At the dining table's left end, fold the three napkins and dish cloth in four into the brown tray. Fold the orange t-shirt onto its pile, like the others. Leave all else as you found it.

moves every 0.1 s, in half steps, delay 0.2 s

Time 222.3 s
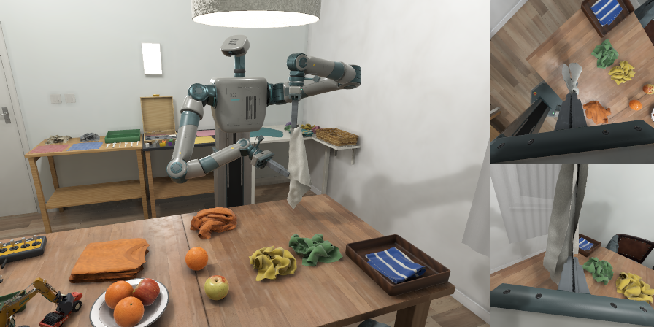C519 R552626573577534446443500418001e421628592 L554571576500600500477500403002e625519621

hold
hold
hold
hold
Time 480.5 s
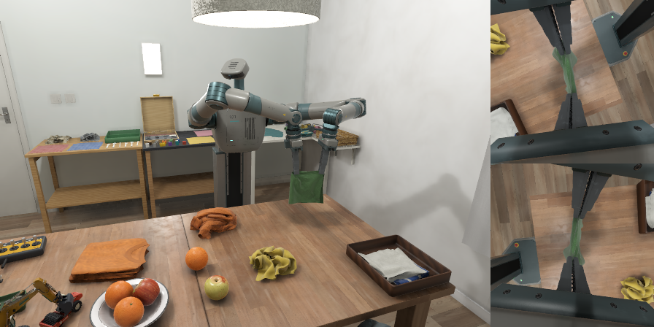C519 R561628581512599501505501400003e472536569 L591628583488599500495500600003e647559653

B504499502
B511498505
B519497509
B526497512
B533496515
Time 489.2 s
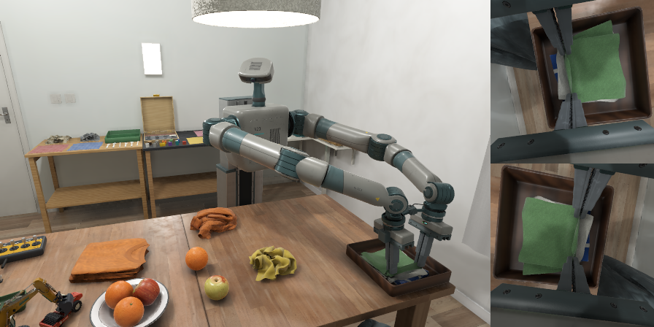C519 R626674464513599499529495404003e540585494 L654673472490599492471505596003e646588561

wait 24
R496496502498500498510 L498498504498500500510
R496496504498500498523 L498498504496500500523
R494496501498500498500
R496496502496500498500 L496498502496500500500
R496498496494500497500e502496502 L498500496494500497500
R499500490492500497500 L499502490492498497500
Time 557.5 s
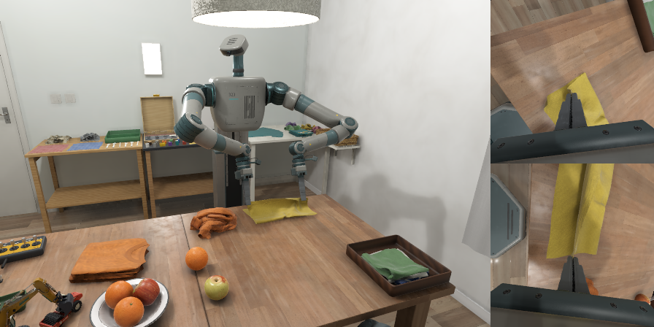C519 R504671585512592462527460412001e442569558 L576672600511592462496463407002e641589663

R492518519e487546513 L494516515e492530521
R492518517496500500500 L494516515496500498500e492528521
R492518517 L494516515e492528521
R492516515496500498500 L495512511496500498500e492526521
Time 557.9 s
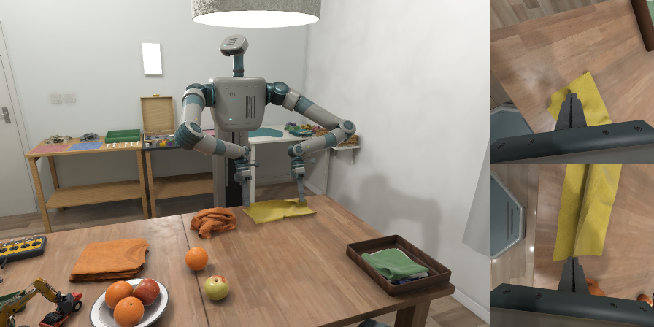C519 R503674588512591461527459413001e441578560 L575675603512591461496461408002e640594667

R492514515 L495512511496500500500e492524521
R494514513496500498500 L495510509496500500500e492524521
R495512511 L497510510e492522521
hold
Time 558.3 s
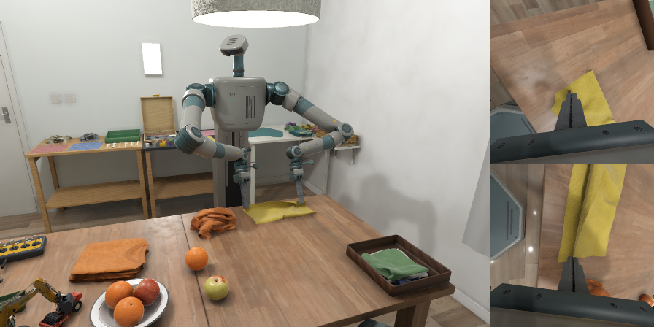C519 R502677590513590459526457414001e441582562 L574678605512590459495459409002e639599671

L498502504498500498500
hold
hold
hold
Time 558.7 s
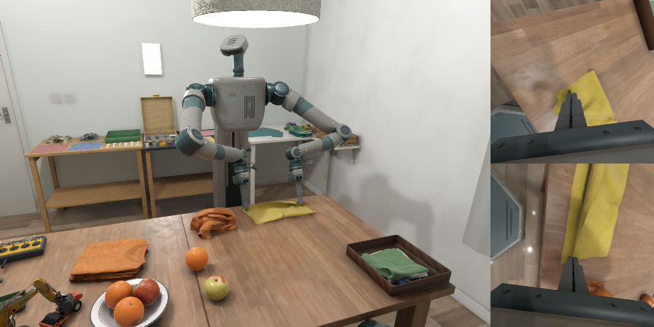C519 R502679591513590458526456414001e441583562 L574679605513590458495458409002e638601673

R498500500502502502513 L500498502506498503515
R498500500506502503528 L500498502511496505532
R500500500510500503500 L500498500515494508500
R498500502510500503500 L498498500515494508500
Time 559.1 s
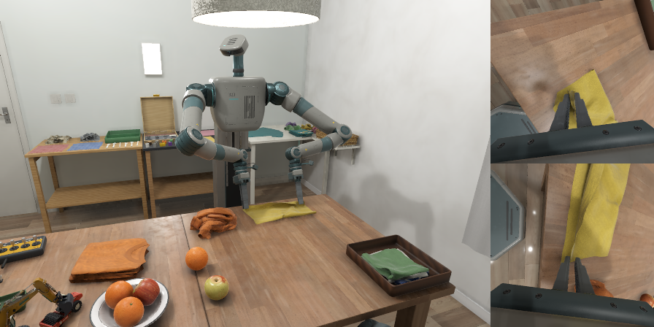C519 R502679591512591459526458413029e441583562 L574679605512591461496461408034e638600672

hold
R498500504504500500500
R500498502
L498496502
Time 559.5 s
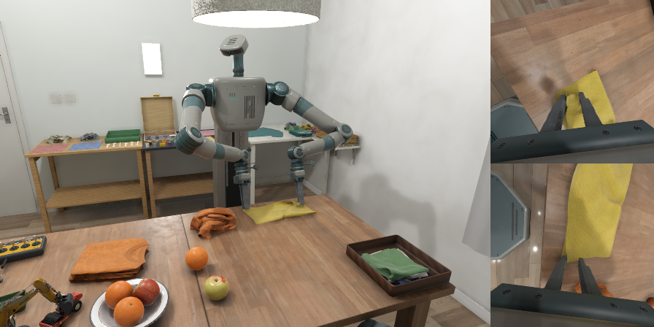C519 R502679591511593464527462411029e440581562 L574679605510594467500467406034e639599670

hold
hold
hold
R496502504506500503500 L500502498512500503500
R495504506513500506503 L503506494525498509500
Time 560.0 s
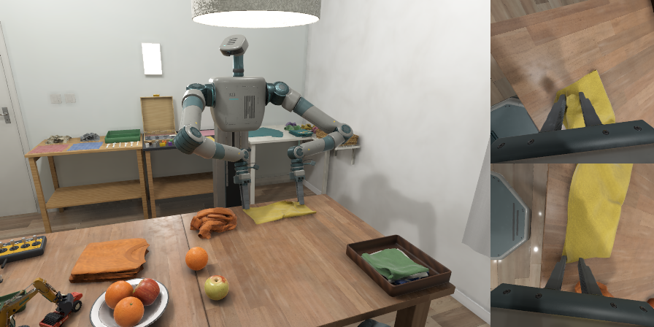C519 R502679591511593464527463411029e440581562 L574679605510594467500467406034e639599670

R495504506519500506500 L503508494533496512500e499476456
R495504506521500506500 L502506498537496512500
R495504508523500507500 L500504504537496512500
R495502509522500504500 L497502508535498512500
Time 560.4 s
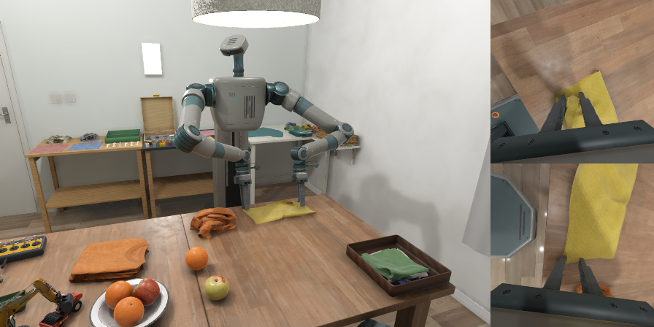C519 R501680592507597475528474408032e438578561 L575680604504599487504487401034e638596664

R495500509518500504500 L497500510523498509500
R495500509514500504500 L497498512
R494500513512500503500 L496498520504500500500
R494500515512500503500 L493500525502500500500
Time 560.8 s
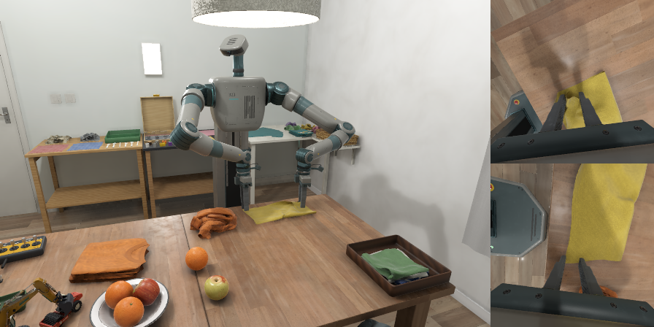C519 R501680593504599485529485405032e437575560 L575681606500600500505500400034e638594660

R492500517512500503500 L493500529502500500500
R492500517512500503500 L490500531
R492500519512500503500 L490498531502500500500
R492500519510500503500e500494498 L490498533
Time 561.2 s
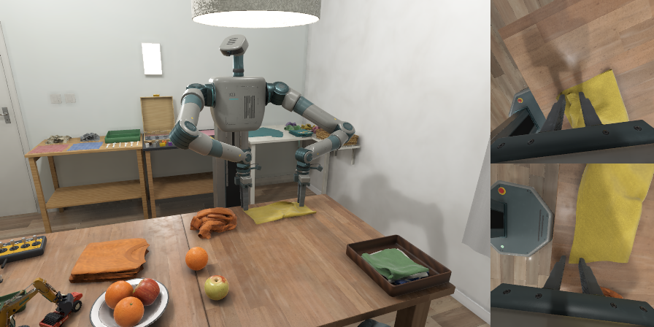C519 R500681596502600492529491405032e436575559 L574681610499600501505501400034e638595662

R490500519508500503500e502494498 L488498533
R492498519 L490498533
R492498519504500500500 L490498533
R492498519 L490498533
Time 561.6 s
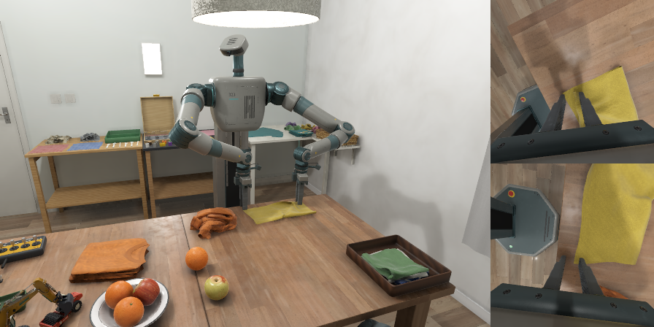C519 R499681599501600497529497404032e436574559 L572681616499600502505502400034e639595665

R490500519504500500500 L490498533
R490500517 L491498529
R492500515 L493498523
R495496511502500500507 L494496517500502500507
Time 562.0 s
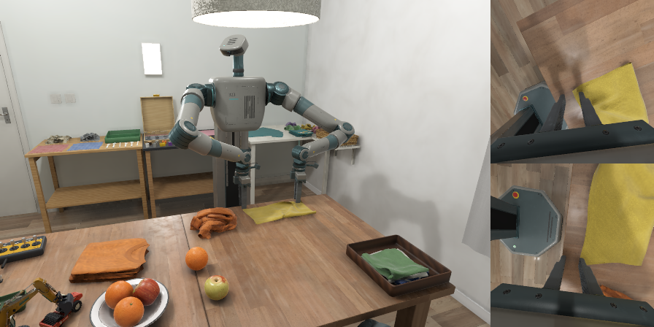C519 R498681602501600499529499404032e435575559 L571681621499600502505502400034e639596668

R495486506502498500500 L497488512500510500500e505488494
R498472500502494500508 L497474506498520500504
R499452494500492500500 L500450500498526500500
R499430488500490500505 L502428496498530500505
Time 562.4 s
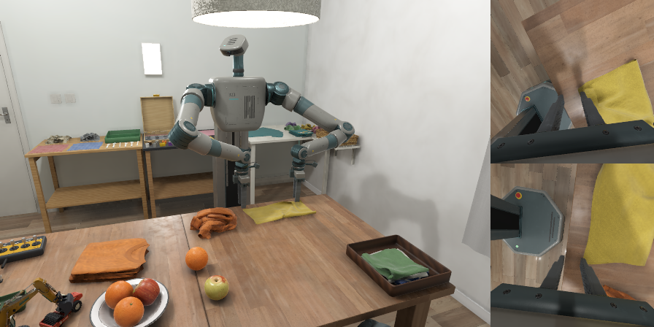C519 R497678603500600500531500405045e435574559 L571678623499600501497501400045e640595668

R502412484500490500500 L503410492498530500500
R502406482500490500500e498414486 L503406490498530498500
R499432488e497434490 L503430494500520498500
Re500466496
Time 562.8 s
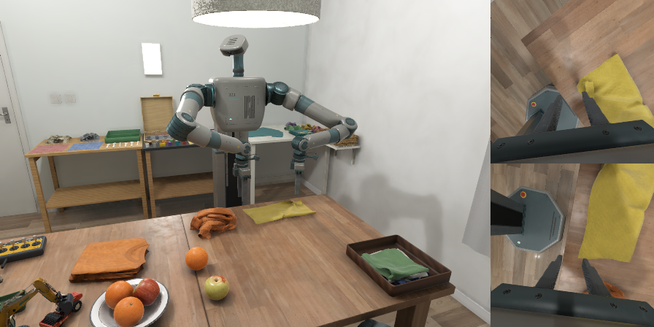C519 R498663600501600500536499407050e434562557 L571663622500600499480499402050e643587666

R498490500
hold
L498498500
hold
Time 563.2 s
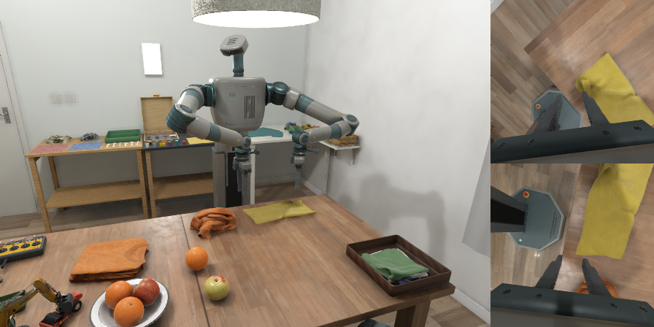C519 R498661600500600500537500407050e434558556 L572661622500600500477500403050e644585665

hold
L480516482502500500500
L462534463504500502500
L451546454
L453546456504500502500e458534443
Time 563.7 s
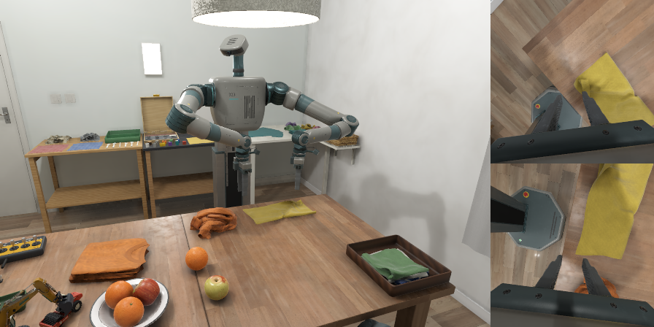C519 R498661600500600500537500407050e434558556 L568665618499600502477502403050e641588661

L461542467504500500500
L472538479504500500500
L483536490
L490536497
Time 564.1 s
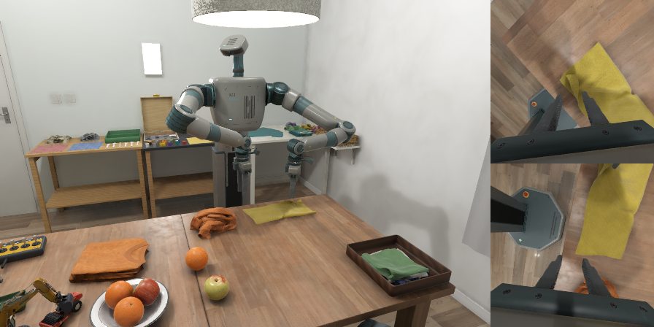C519 R498661600500600500537500407050e434558556 L562672612499600505477504403050e635593653

L494534499
L496530502
L498524502500500500500
L498518504
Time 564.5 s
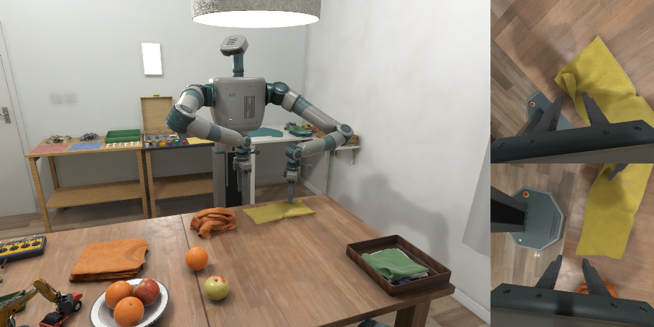C519 R498661600500600500537500407050e434558556 L561678612499600505477504403050e633597653

L502510504
L508504505
L517500508
L523500511
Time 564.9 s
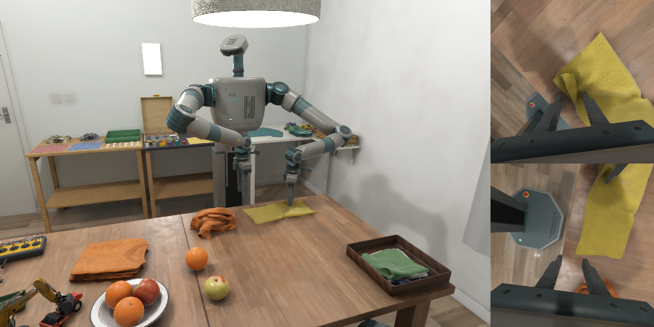C519 R498661600500600500537500407050e434558556 L561681612499600505477505403050e633598654

L527498513
L527498513
L527498513
L524500515
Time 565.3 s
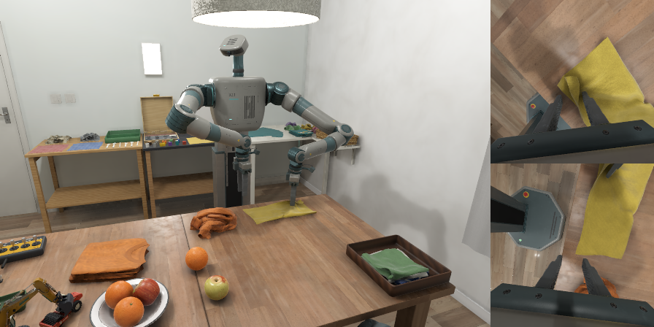C519 R498661600500600500537500407050e434558556 L566681614499600505477504403050e635596657

L522500519e518484520
L520498520
L518498520
L518498520
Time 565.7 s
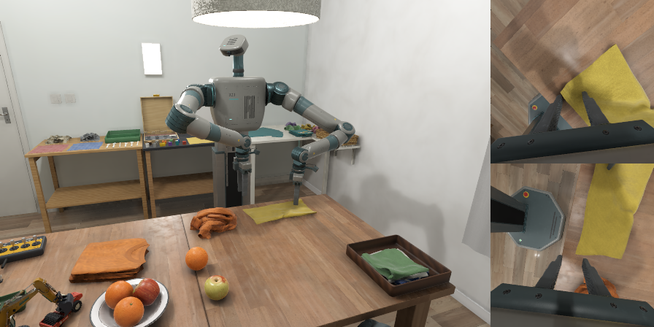C519 R498661600500600500537500407050e434558556 L570681617498600505477504403050e638594661

L516498522
L514498522
L510498521
L508500521
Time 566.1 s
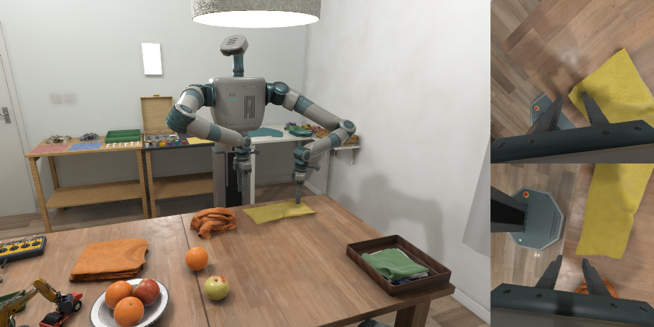C519 R498661600500600500537500407050e434558556 L574681620498600505477504403050e641592665

L508500521
L508500521
L504498519
L502498518
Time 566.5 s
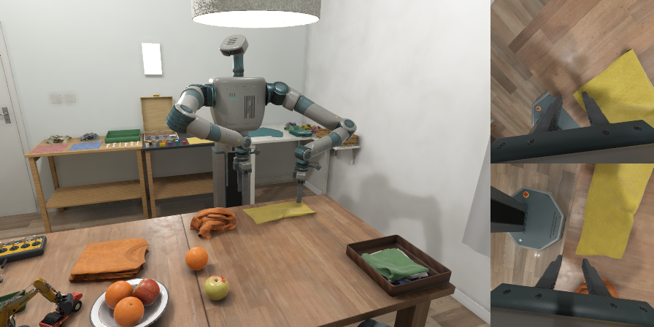C519 R498661600500600500537500407050e434558556 L575681623499600505477504403050e642592669

L502498518
L502498516
L502500516
L500500514
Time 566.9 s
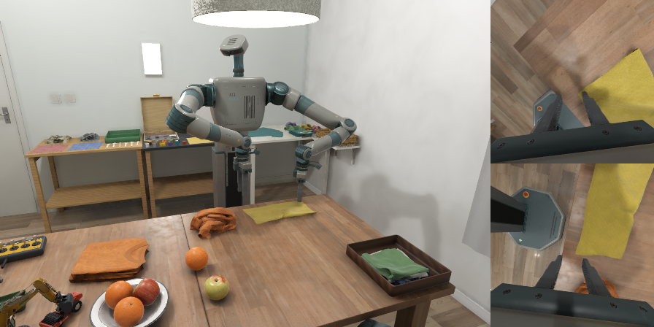C519 R498661600500600500537500407050e434558556 L576681626499600505477504403050e643591671

hold
hold
hold
hold
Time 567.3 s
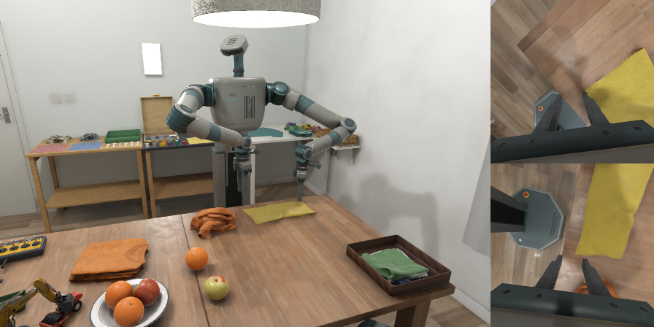C519 R498661600500600500537500407050e434558556 L576681628499600505477504403050e644591672

L499488506498502500500
L501476510494504499500
L503470510492506497500
L501468508492508497500
L498468502494516497500
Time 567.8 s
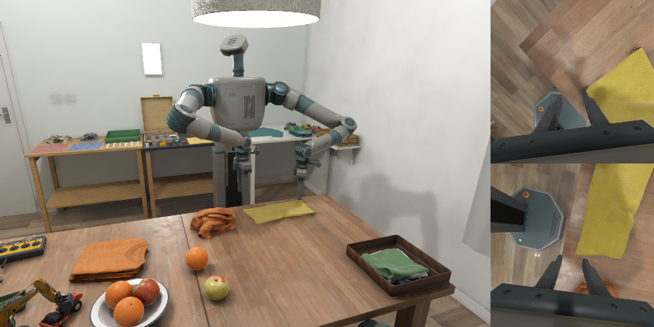C519 R498661600500600500537500407050e434558556 L577678629499600502475502403050e645589674

L496468498498526500500
L495468493500534500500
L493468489500538500503e503478474
L490468485500538500500
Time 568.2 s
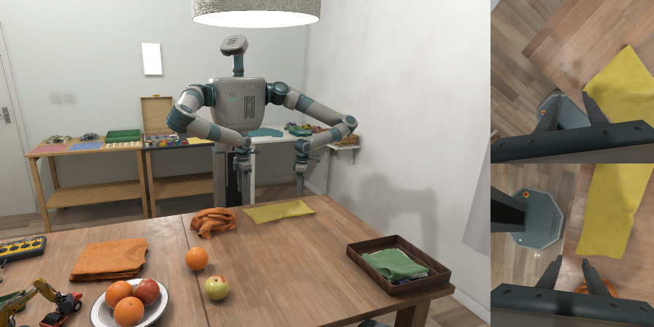C519 R498661600500600500537500407050e434558556 L577673629500600500462500407050e646587674

L486466478500538500500
R498498502 L483466472500538500500
L481466470500538500500
L480468464500536498500
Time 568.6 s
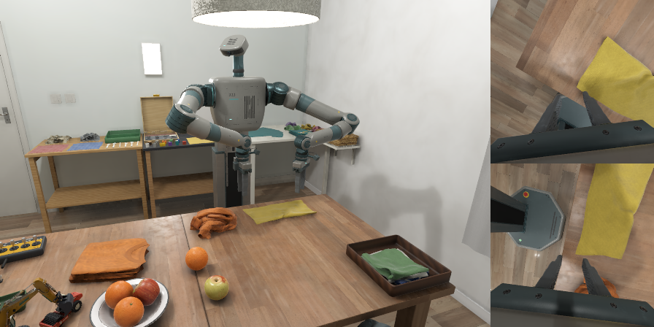C519 R498661600500600500537500407050e434558556 L575667625499600500442500419053e646584669

L480468464500534500500
L483478472500524500500
hold
hold
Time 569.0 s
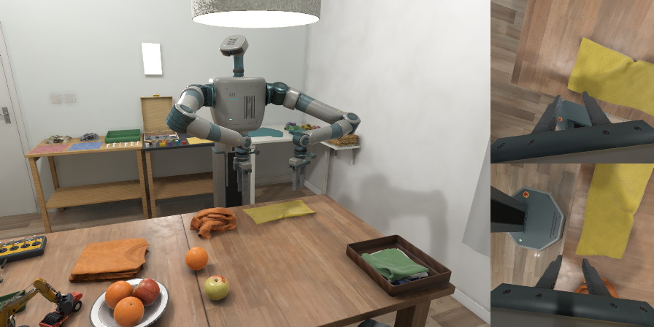C519 R498661600500600500537500407050e434558556 L571662619500600500426500433053e644582661

hold
hold
R515498476502486500500 L496498500498502498500
R530498449502472498500 L492498497496504498500
R542498432504460496500 L489498495496506498500
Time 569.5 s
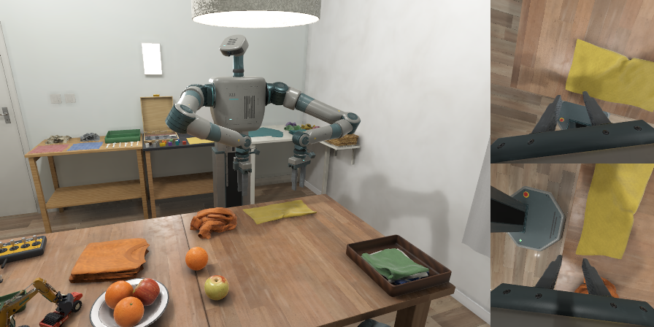C519 R498661600500600500537500407050e434557556 L571662619500600500425500433053e644582660

R546500431504458496500 L487498494496506498500
R548498435504458496500 L483500494496506496500
R549498439502458496500 L481500494496506496500
R548498445502458496500 L479500492496506496500
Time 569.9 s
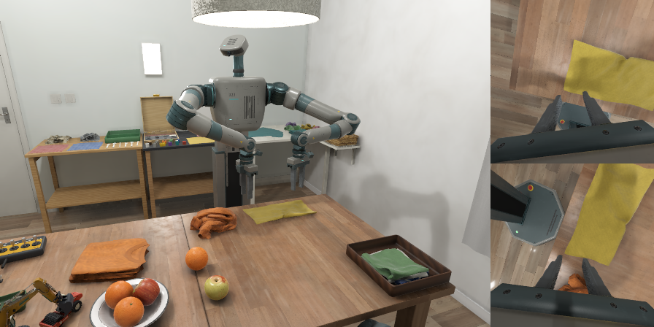C519 R506661586501600503560502420050e437552556 L569662617502600498423500436053e642583658

R548498449502458496500 L479498492494506497500
R549496455502458496500 L477498491494506497500e485504474
R551498461502456496503 L475500489496506498500
R550498467504456496500 L473500489496506496500
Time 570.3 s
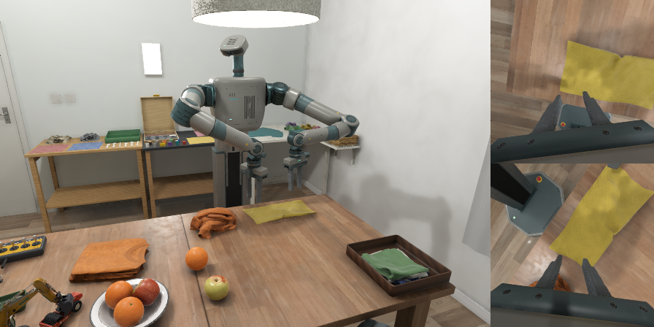C519 R514661578502600506576502435050e442551556 L566662616503600495421500439053e640585654

R547498473504458496500 L471502489496506496500
R547498479505458494500e538510506 L471500489496506496500
R546498487503458494500e540510506 L469500486496506498500
R545498495502458496500e543512507 L469500486494506497500
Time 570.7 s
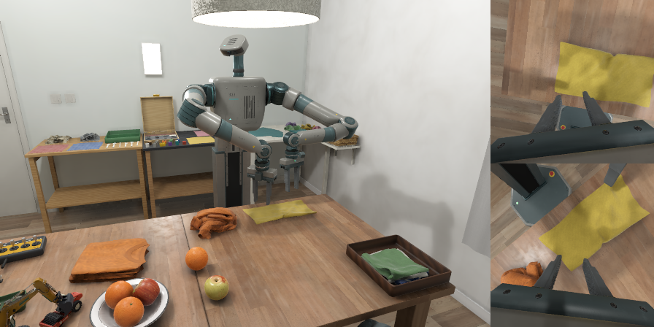C519 R524661571502600510592502461053e449552556 L561663613506600493418500442053e636586649

R542500503502458496500e543518509 L469504486494506497500
R543502509502458498500e545518511 L467504486496510498500
R543508513500458498500e551518514 L463508486498512498500
R544522517500458498500e557526516 L459520485500516500500
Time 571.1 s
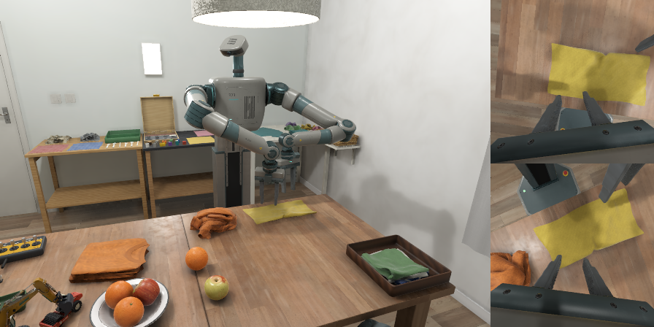C519 R531661571501599512598501482053e456554558 L557663611507599490416500445053e631589643

R548528518500458498500 L458524483500516500500
R550538518500458500500 L454530481500518500500
R554544518498458500500 L450534480500518500500
R556548520498458500500 L446538480500518500500
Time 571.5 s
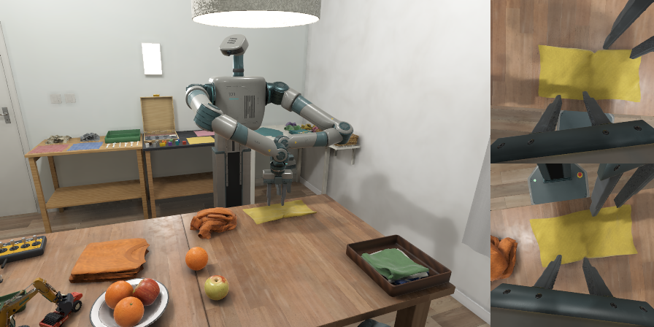C519 R539665573499599512600500508053e467559561 L550667608506599489412500453053e626592638

R554546518498460498500 L448538480500516500500
R537532514500472498500 L465526486
R517516508
L492502499
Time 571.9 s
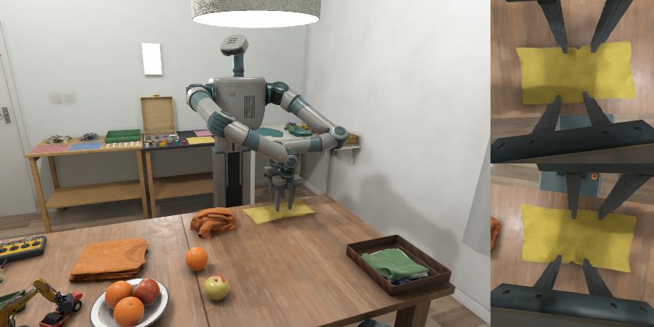C519 R550674576495599512594500535053e478567567 L541674604505599489407501463053e618597633

hold
hold
R498508500 L498508502
R496518500 L498518502e502504502
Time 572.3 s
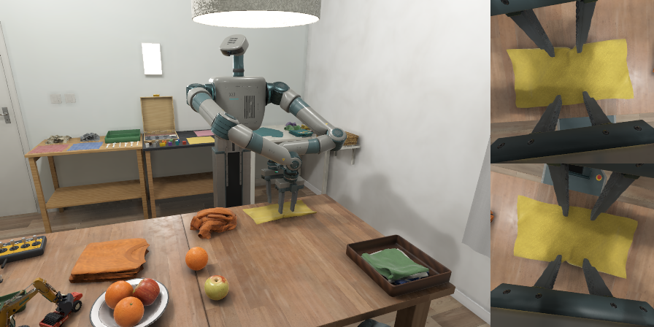C519 R551675577495599512593500536053e479568567 L540675604505599489407500463053e618597633

R496526502 L498526502500502500500e500508504
R498526502498500500500 L498528500e500508504
R498520502 L498522502e499508506
R498514500 L498516502e500506504
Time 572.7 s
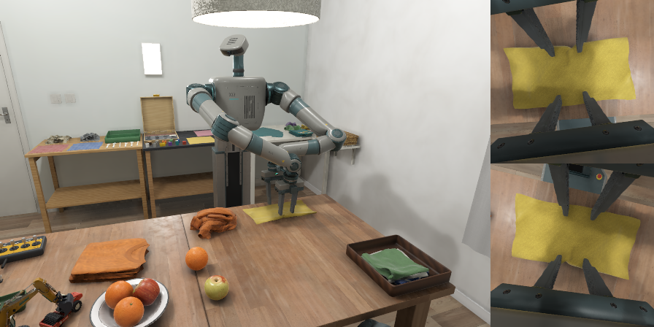C519 R551678577495599512593500536053e479571568 L540678604505599489407500464053e617598633

R498510500 L498510502e500504502
R498510502 L498510500
hold
hold
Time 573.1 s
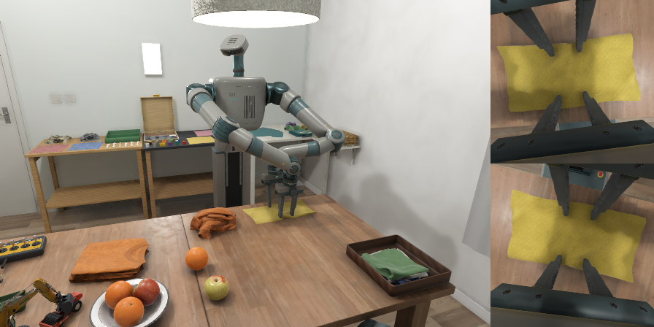C519 R551681576495599511593500536053e480572569 L540681604505599489407500464053e617600634

hold
R496500500500500500490 L498502500500500500490
R498500502500500500490 L498504500500500500490
R498500502500500500495 L500504500498500500490
